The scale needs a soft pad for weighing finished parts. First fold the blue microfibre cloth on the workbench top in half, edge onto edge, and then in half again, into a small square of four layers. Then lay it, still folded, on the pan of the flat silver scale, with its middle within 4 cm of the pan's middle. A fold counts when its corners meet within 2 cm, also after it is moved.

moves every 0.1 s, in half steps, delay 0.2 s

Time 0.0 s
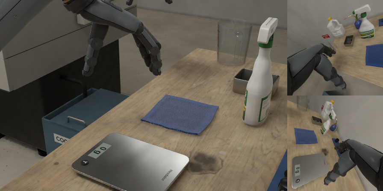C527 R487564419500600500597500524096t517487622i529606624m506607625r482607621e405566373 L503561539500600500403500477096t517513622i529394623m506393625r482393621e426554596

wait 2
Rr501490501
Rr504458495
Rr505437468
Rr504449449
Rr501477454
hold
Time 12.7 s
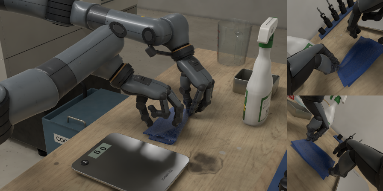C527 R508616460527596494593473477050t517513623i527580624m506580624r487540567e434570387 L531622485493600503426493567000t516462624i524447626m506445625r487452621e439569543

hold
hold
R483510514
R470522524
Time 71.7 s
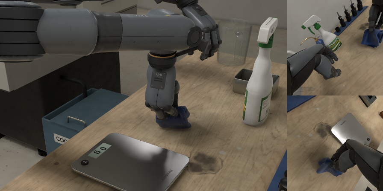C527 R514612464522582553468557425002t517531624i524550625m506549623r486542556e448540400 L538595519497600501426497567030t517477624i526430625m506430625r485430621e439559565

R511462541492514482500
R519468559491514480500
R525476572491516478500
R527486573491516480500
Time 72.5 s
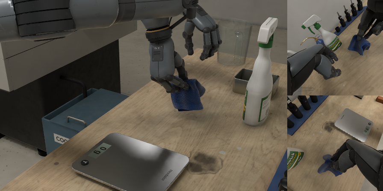C527 R523604484552577537468557424002t516531624i524550625m506549623r486542556e457537415 L538596519497600501426497567030t517477624i526430625m506430625r485430621e439559565

hold
hold
hold
hold
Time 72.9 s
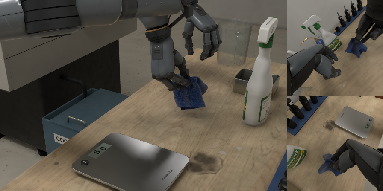C527 R524604487555576535468558425002t516531624i524550625m506549623r486542556e459537420 L538595519497600501426497567030t517477624i526430625m506430625r485430621e439559565

hold
hold
hold
hold
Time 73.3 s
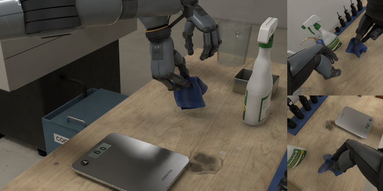C527 R524604487555576535468557425002t516531624i524550625m506549623r486542556e459537419 L538595519497600501426497567030t517477624i526430625m506430625r485430621e439559565

hold
R499510498
R496522493
R493528483
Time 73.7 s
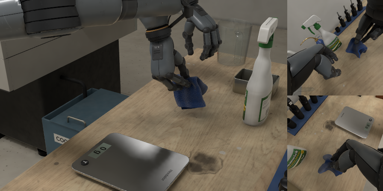C527 R524604487555576535468558425002t516531624i524550625m506549623r486542556e459537419 L538595519497600501426497567030t517477624i526430625m506430625r485430621e439559565

R489528472
R484528463
R480526458
R480524456
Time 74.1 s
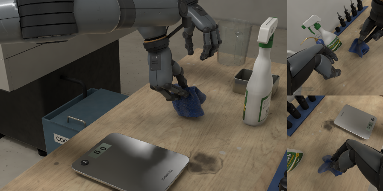C527 R522610482555576535468558425002t516531624i524550625m506549623r486542556e458539417 L538595519497600501426497567030t517477624i526430625m506430625r485430621e439559565

R479526454
R479524454
R482524455501498504500
R483522459502496506500e478496469
